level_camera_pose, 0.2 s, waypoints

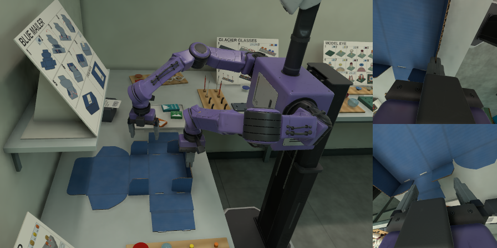R -117 739 1034, 8 99 8, -99 7 14, 92. L 69 769 906, -1 100 -1, 99 1 12, 2. Base. Camera 1661, 4 54 84, 100 -8 0
R471685508508599508401507514092 L517692477499600499599501512002 B500500500

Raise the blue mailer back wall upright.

R466695508500600501400500491094 L517694477500600499599500512000
